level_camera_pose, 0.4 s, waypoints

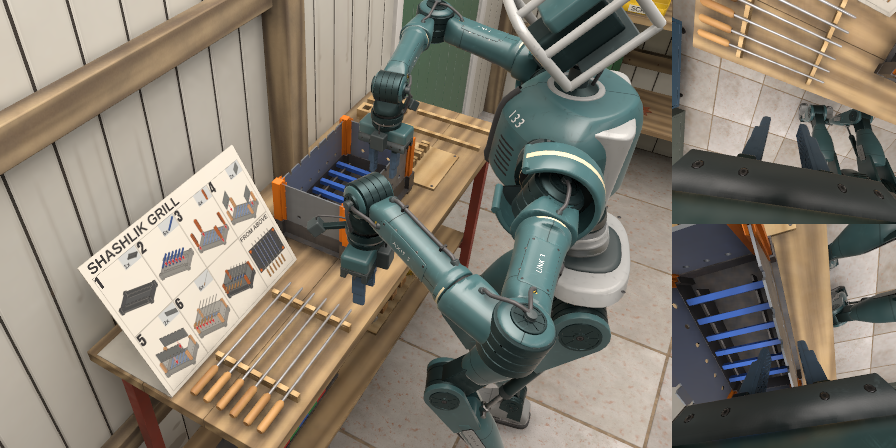R 111 879 1175, -1 100 0, 86 1 -50, 38. L 53 836 770, 0 100 0, 39 0 92, 37. Base. Camera 1041, 0 67 75, 100 0 0
R528720544499600500586501450038 L513709443500600500539500592037 B500500500

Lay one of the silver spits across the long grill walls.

R539710565499600500586501450038 L505720440500600499582500557038
